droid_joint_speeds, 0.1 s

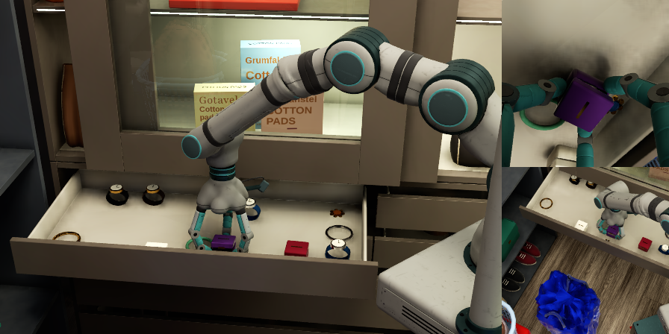R joints -23 50 17 64 9 52 -117, 626 222 28, -9 9 -99, -70 70 13, 55, tips 0 -37 177, 33 18 178, -33 18 178. Camera -565 1025 1017, 71 -53 -48, -60 -80 -1

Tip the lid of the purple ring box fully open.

[-0.01, -0.01, 0.01, 0.02, 0.00, -0.01, 0.01, 0.79, 0.000, 0.000, 0.000, 0.000, 0.000, 0.000, 0.000, 0.000, 0.000]
